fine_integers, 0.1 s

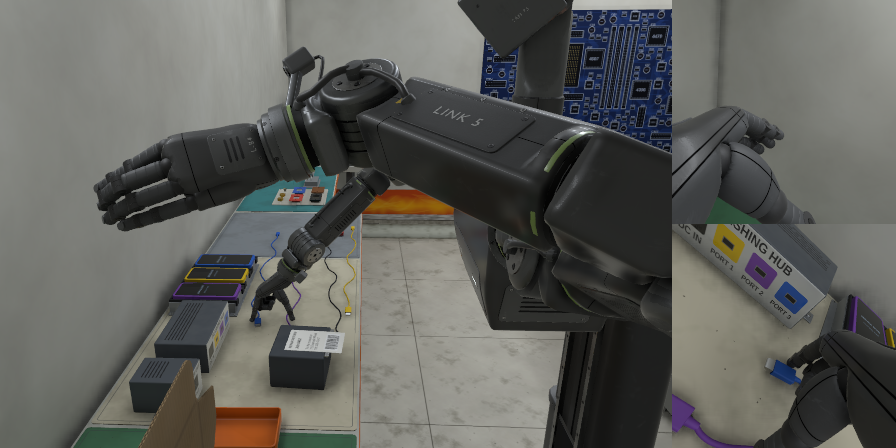R 498 -416 15, -5 6 -100, 100 0 -5, 60, tips 13 -11 103, 13 88 104, 6 37 63, -8 34 56, -18 32 50. L 464 274 541, 70 -44 -57, -63 -75 -19, 81, tips 13 10 103, 18 -89 104, 3 -89 105, -11 -90 102, -24 -88 86. Base. Camera 281 740 681, 5 -94 -34, -100 -5 -1
49813,-41567,1537,-21725,-21632,-36,6013,1292,-1062,10291,1282,8758,10429,551,3665,6260,-828,3373,5575,-1822,3225,5000,46441,27359,54118,24420,-10376,13773,8060,1267,1030,10332,1775,-8900,10427,332,-8949,10526,-1056,-9012,10209,-2366,-8787,8574,0,0,0

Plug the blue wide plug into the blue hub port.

49210,-41511,1982,-21715,-21609,-30,5957,1285,-1071,10287,1275,8934,10334,548,3724,6240,-834,3321,5539,-1804,3221,4997,46445,27370,54118,24429,-10384,13772,8060,1265,1029,10332,1775,-8898,10428,332,-8947,10526,-1057,-9014,10208,-2366,-8786,8575,1,-18,-3
